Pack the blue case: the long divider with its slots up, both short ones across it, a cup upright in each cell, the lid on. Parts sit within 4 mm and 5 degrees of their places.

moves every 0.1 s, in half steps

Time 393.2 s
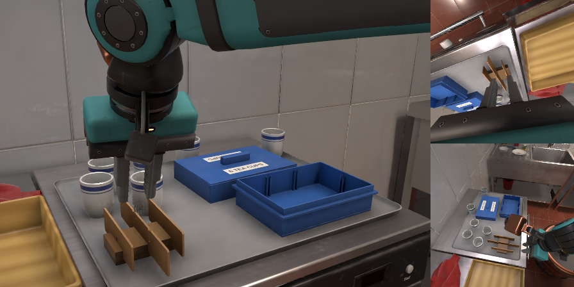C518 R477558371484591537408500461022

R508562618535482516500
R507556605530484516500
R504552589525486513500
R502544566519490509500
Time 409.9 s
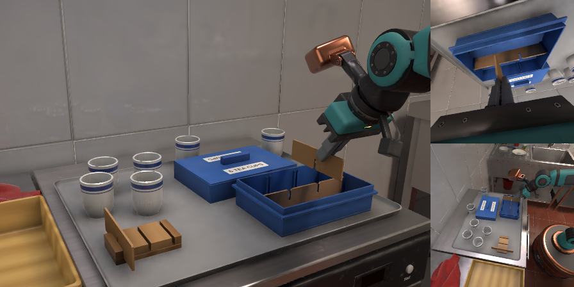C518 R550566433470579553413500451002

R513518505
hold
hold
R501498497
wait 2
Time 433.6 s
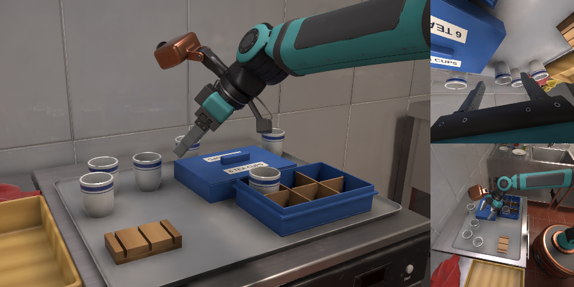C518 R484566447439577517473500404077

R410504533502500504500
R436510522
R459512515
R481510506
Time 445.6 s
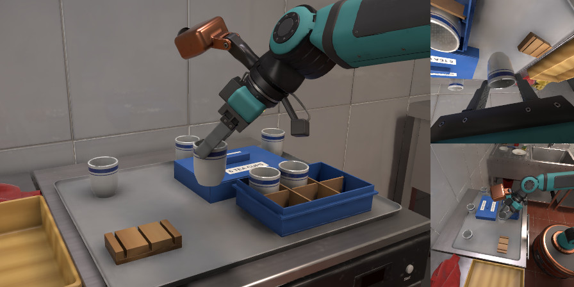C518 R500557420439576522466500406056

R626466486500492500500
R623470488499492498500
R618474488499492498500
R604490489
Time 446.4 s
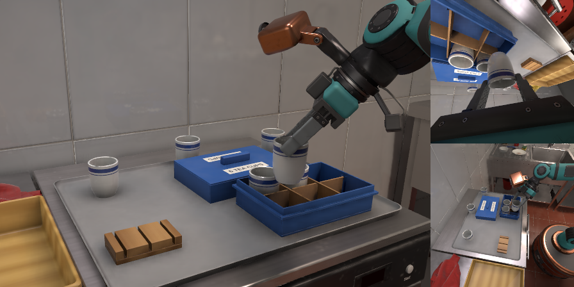C518 R530556417438576518473500404056

R504508498
hold
hold
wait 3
R501512497
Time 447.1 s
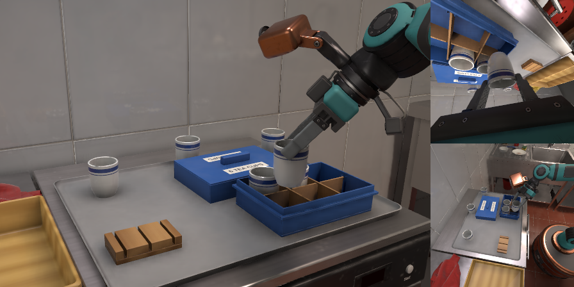C518 R530557417438577518473500404056

R499528498
R500546500
R500552500
R502556499
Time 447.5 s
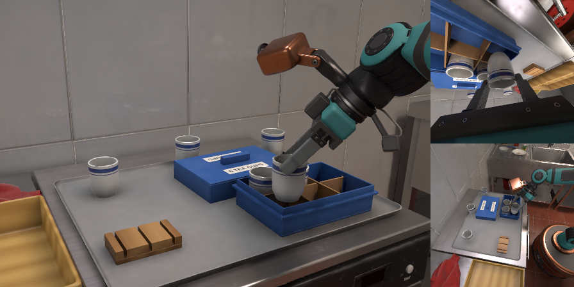C518 R530565417438577518473500404056

R501554497
R501546497499500498500
R501536497
R501524497
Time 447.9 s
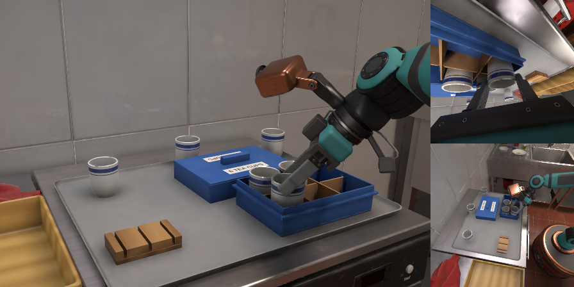C518 R530573417439577518473500404056

R501516497
R502506499
hold
R502498499
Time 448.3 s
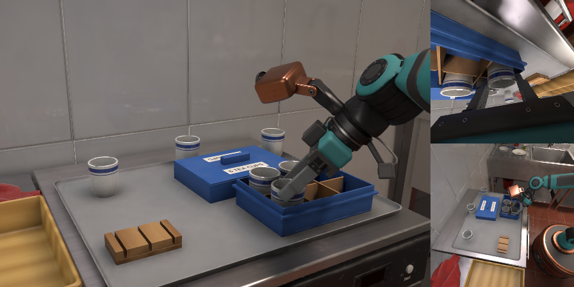C518 R530575417439577518473500404056

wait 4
R499498498
hold
hold
R499498498498500501510
R499498498499500503509
hold
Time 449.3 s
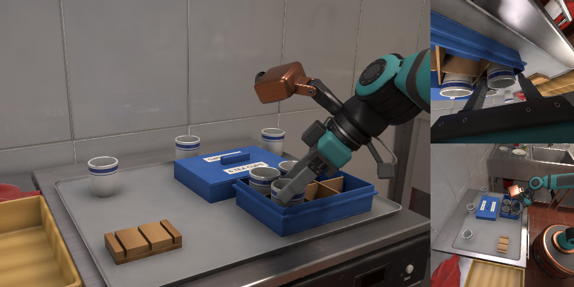C518 R530575417439577517473500404065

hold
hold
hold
R502478499
R504460505
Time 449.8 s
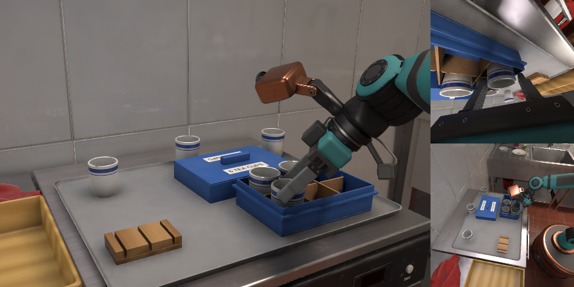C518 R530575417438577517473500404065

R506448534502504499500
R509456568500508500500
R511470604500514500500
R515484619500516500512
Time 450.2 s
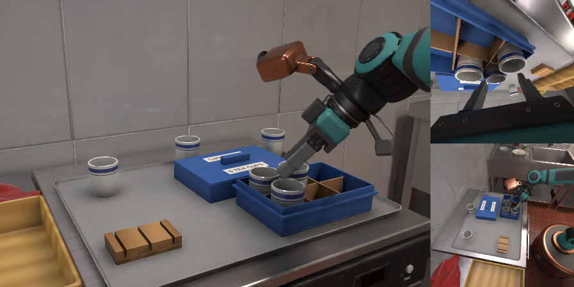C518 R531567427439577520469500405065

R515492626500518500500
R515494626503520501500
R516496628501520502500
R516496628503520501500
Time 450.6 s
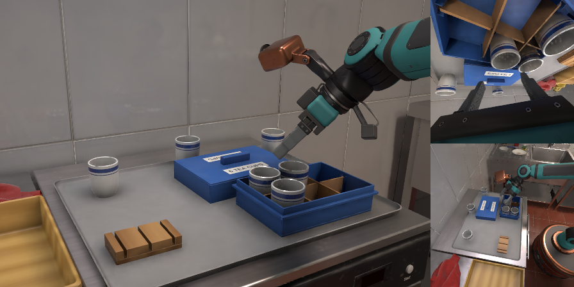C518 R533566446441577525460500408077

R516496628503520501500
R515496626503520501500
R515494626503520501500
R515494626503520501500
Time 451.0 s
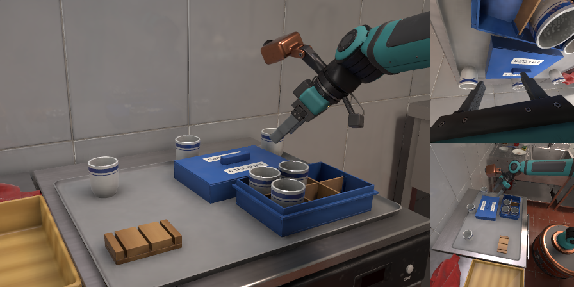C518 R536566471444576533448499414077

R516496623503520501500
R513496616501518502500
R511500599501514502500
R507506584502512499500
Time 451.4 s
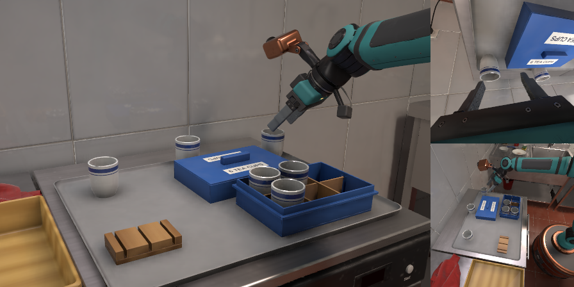C518 R539566492448576539439499420077

R500512558502508499500
R496514538502506499500
R497512519
hold
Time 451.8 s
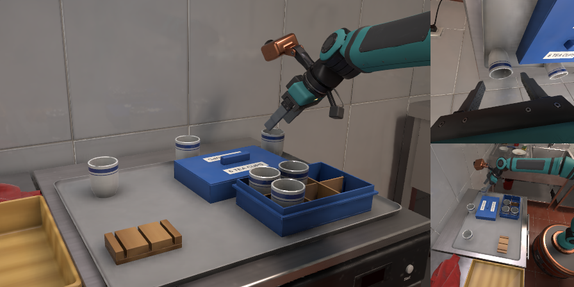C518 R538569501450576541436500423077

hold
hold
R494514502
R488530507
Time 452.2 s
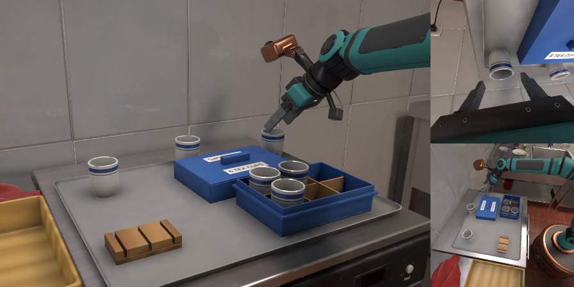C518 R538570501450576542436500423077

R483540511
R487534510
R493518505
hold
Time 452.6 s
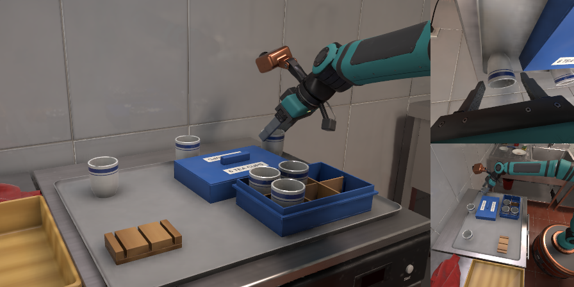C518 R536576503450576541436500423077

hold
R499498498501500502474
hold
hold
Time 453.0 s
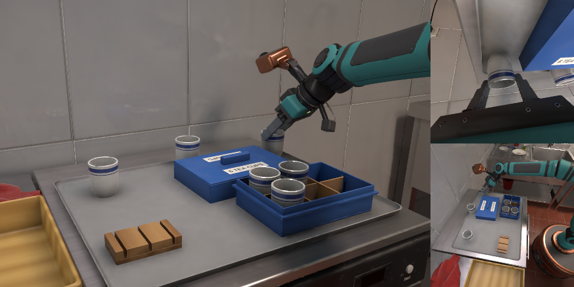C518 R536576503449575542436500423055

hold
R502496499
hold
hold
R501496497
hold
R500494496
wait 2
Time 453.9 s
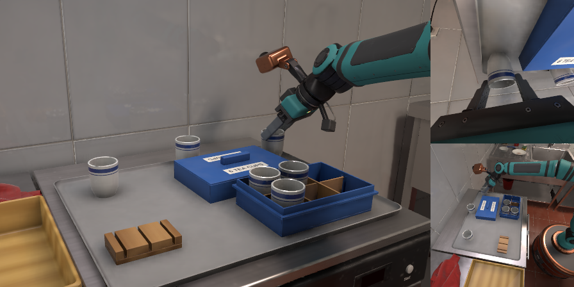C518 R536576503449575542436500423055

hold
hold
R502478495500498500500
R504460488500496500500
R513440462500490500500
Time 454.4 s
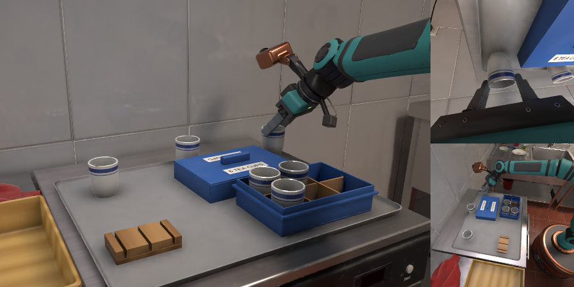C518 R536572502449576541437500422055

R521436435500486500500
R529440408500480500500
R532450394500478500500
R535460386500474500500
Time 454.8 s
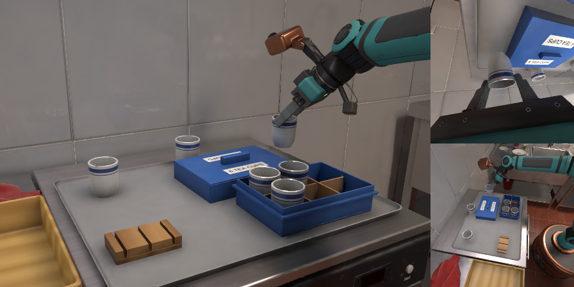C518 R540563487444575535447500415055

R533464382500474500500
R535464381500472500500
R535466381498474501500
R535466386498476501500
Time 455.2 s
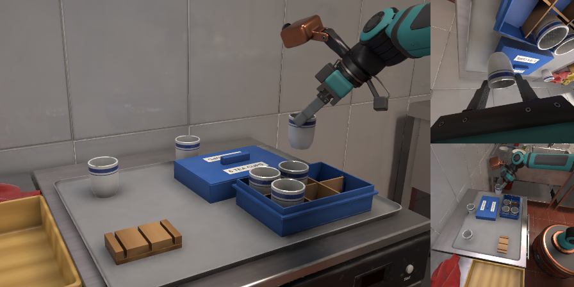C518 R546557467439575526461500408055

R533470391498478501500
R528478406499480498500
R524492421499484498500
R517506447497490499500
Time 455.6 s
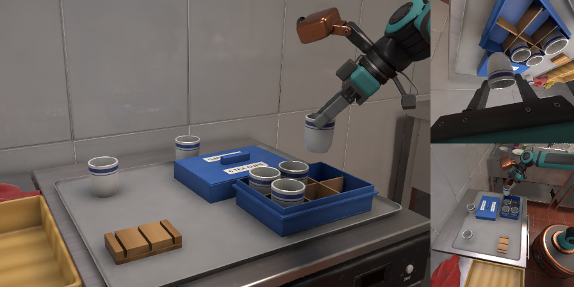C518 R551554451437575519471500404055

R510514468498494501500
R505514485
R502508495500498500500
hold
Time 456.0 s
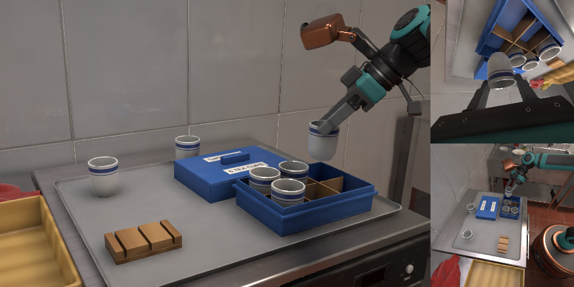C518 R552557448437575517473499404055

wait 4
R499498498
hold
hold
R499512498
R500528500
R500546500
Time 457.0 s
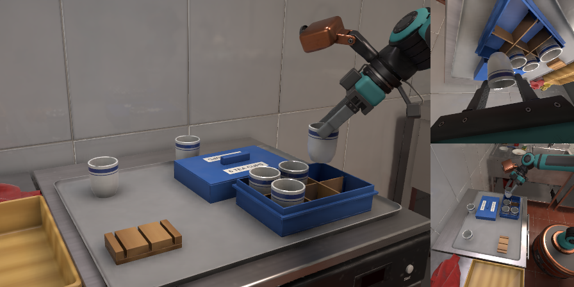C518 R552559448437575517473500404055

R500554500
R501556497
R501556497
R501546497
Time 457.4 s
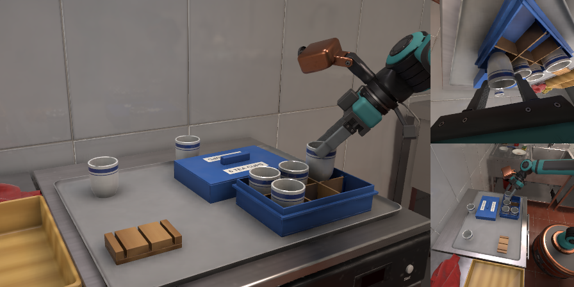C518 R552569449437575517473499404055

R501538497
R501524497
R501516497
hold
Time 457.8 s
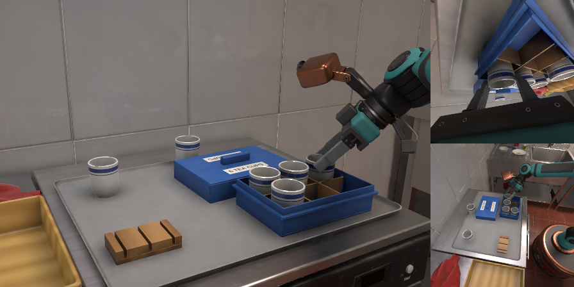C518 R552575449437575517473499404055

hold
hold
R500498500500500500510
hold
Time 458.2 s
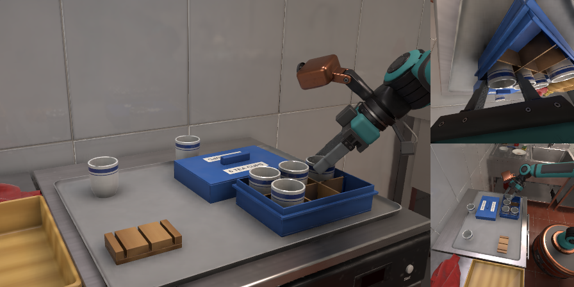C518 R552575449437575517473499404065

hold
R501498497
hold
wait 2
R499478498
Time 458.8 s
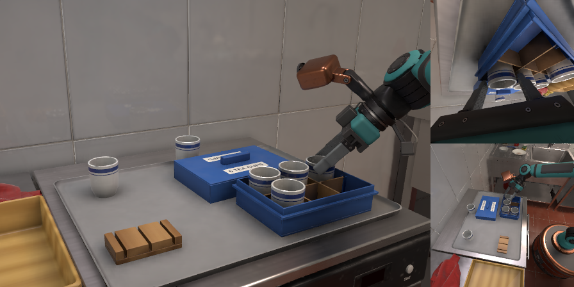C518 R552575449437575517473499404065

R494458500
R468446516502502499500
R438454532502506499512
R408470549500508500500
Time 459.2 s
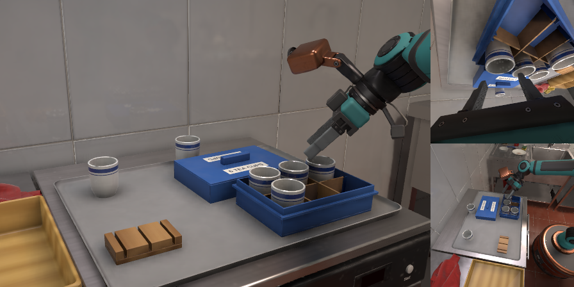C518 R545567452438576519471500404076

R393484555500510500500
R387492558501510502500
R387494558503512501500
R387494558501512502500
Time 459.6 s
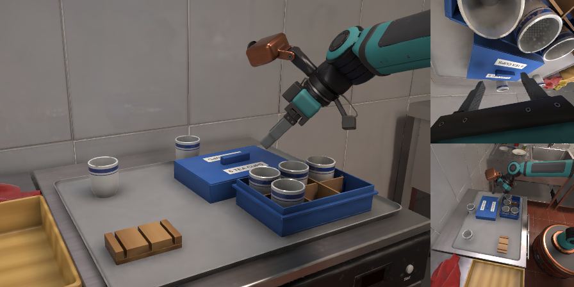C518 R526566462439576523465500406077

R387494558501512502500
R386494560501510502500
R388494559503510501500
R392494558503510501500
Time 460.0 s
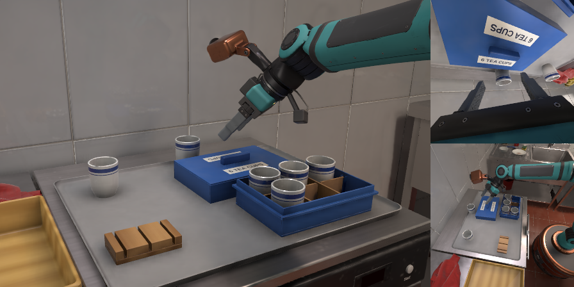C518 R506566473440576526459500409077

R399496553503510501500
R411500546501508502500
R427506537501506502500
R447512529501504502500
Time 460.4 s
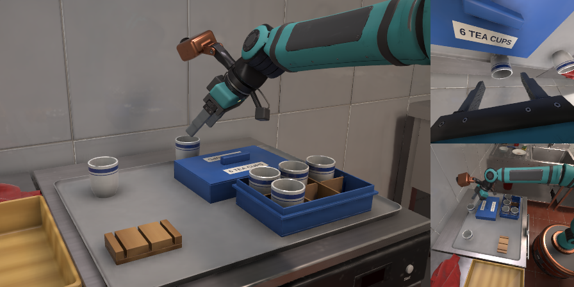C518 R490567481442576529455500411077

R466514518501504502500
R484510509
hold
hold
hold
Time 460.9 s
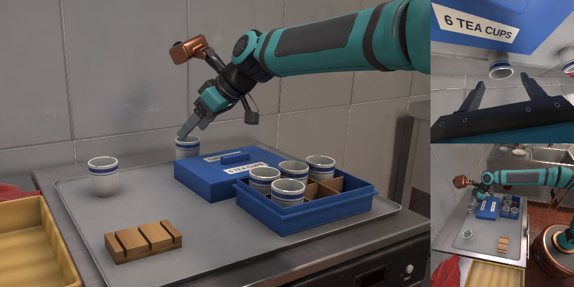C518 R487569483442575530454500411077

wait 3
R504496498
hold
hold
R496512502
R490528506
R484538509
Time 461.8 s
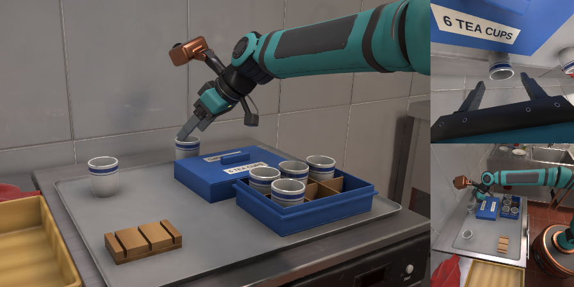C518 R487571483442575530454500411077

R486534508
R493520503
hold
R502498499
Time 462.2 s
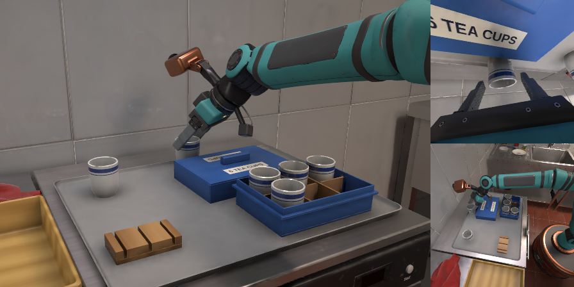C518 R484576485442575530454500411077

hold
R502496499502500499474
hold
hold
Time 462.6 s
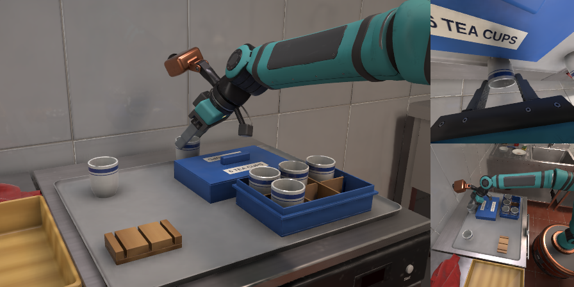C518 R484576485442575531454501411056

hold
hold
R501496497501500502495
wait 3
R504474498
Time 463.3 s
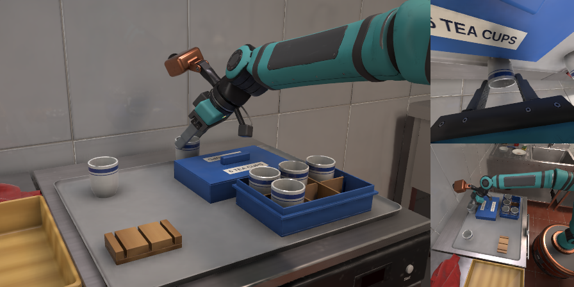C518 R484576485441575531454500411056

R508450494500498500500
R522420480500496500500
R540406462500494500500
R562408440500494500500
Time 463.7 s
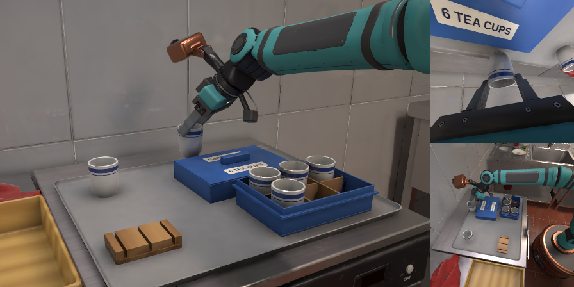C518 R487566482441575530455500411056

R579424424500492500500
R591448412500492500500
R598464407500490500500
R598478403500490500500
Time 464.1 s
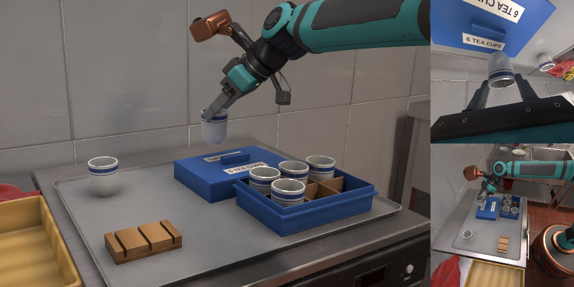C518 R501555468440575527460501409056

R598484403500490500500
R599490405500490500500
R601492404497490499500
R601492404497490499500
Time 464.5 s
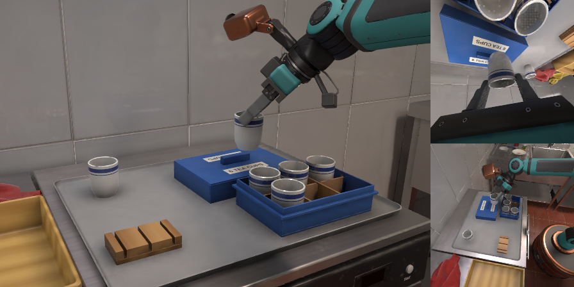C518 R518553452438574524465501406056

R600494402499492498500
R599494405500492500500
R594494407500492500500
R584500420
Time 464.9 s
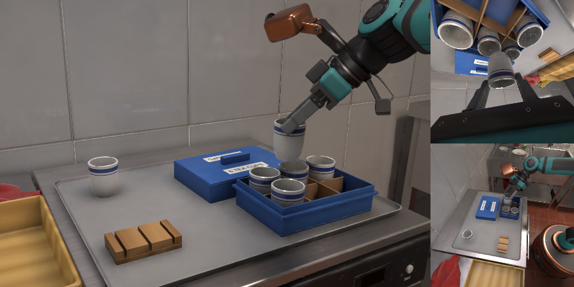C518 R535552435436574521470501405056

R569508432499494498500
R548518454
R530524473
R512518486
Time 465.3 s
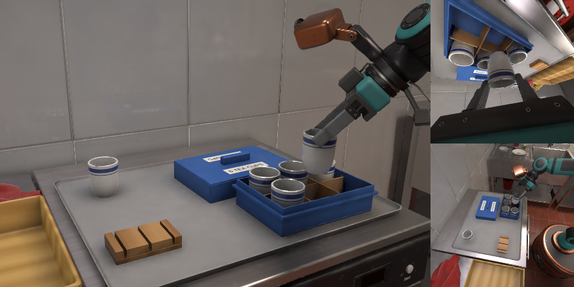C518 R545555426436575519472501404056

R506508493
hold
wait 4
R499498498
hold
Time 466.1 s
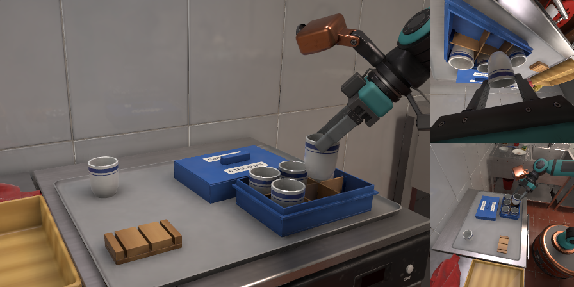C518 R545557425437575519472501404056

hold
R500514500
R500528500500498500500
R500546500
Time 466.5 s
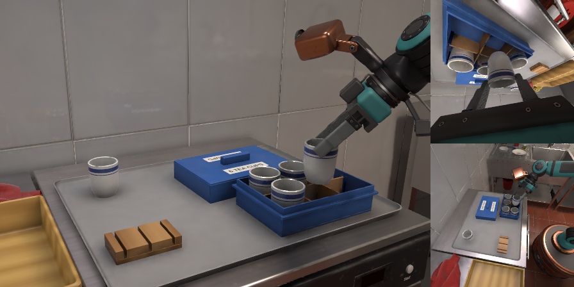C518 R545560425436575518473500404056

R499552498
R501554497
R501554497
R502546499
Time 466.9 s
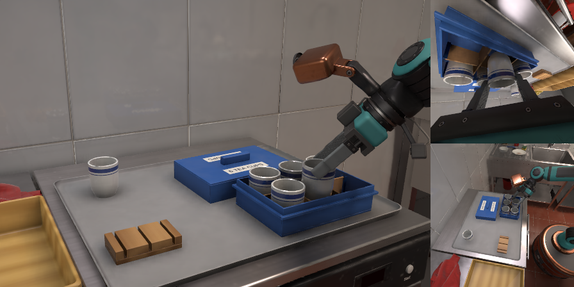C518 R545570426436575518473501404056

R501538497
R501526497
R501516497
hold
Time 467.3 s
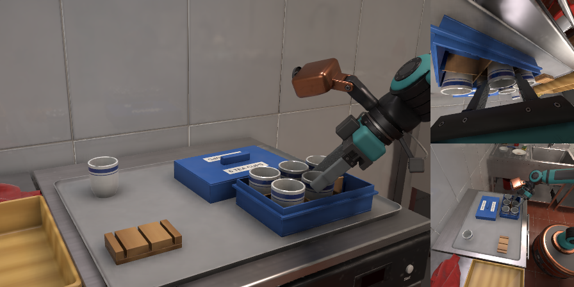C518 R545575425436575518473501404056

hold
hold
R499498498500500500510
R499498498500500500509
hold
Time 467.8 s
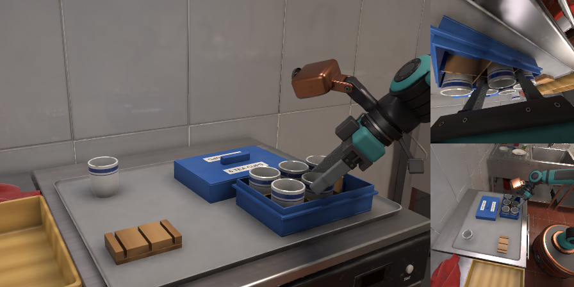C518 R545575425436575518473500404066

R502498499
hold
hold
hold
R499478498
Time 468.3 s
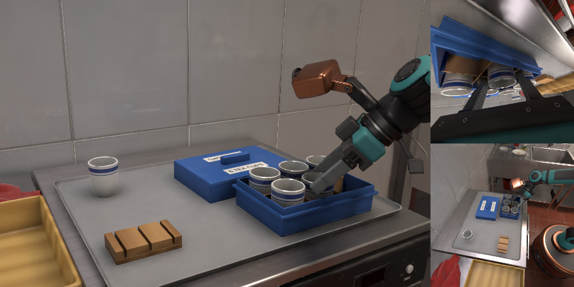C518 R545575426436575518473500404065

R491458499
R461448505
R426454514
R394472520
